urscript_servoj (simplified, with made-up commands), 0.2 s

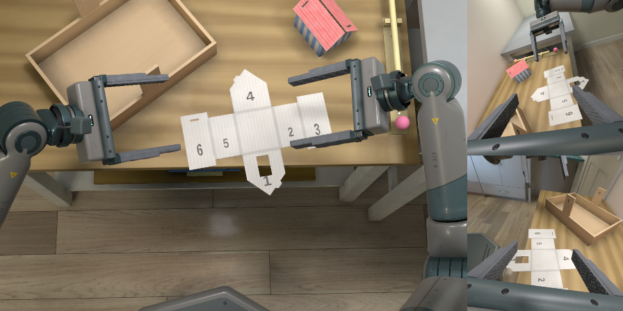R joints 8 34 11 99 -90 95 -66, 523 -319 762, 20 81 -55, 97 -25 -2, 113. L joints 34 18 -38 105 -107 70 -52, 562 -82 822, 6 -85 -52, -97 8 -24, 113. Torso joints 637. Camera 194 -102 1893, 24 -7 -97, -26 -97 1
right: servoj([0.1354, 0.5934, 0.1987, 1.7317, -1.5793, 1.6498, -1.1490])
right: rq_move(30)
left: servoj([0.5859, 0.3134, -0.6662, 1.8382, -1.8745, 1.2213, -0.9060])
left: rq_move(30)
set_torso([0.637])

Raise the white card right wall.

right: servoj([0.2149, 0.5851, 0.0848, 1.5750, -1.6521, 1.6707, -1.3101])
left: servoj([0.5660, 0.2794, -0.7533, 1.8307, -2.0182, 1.1947, -0.9502])
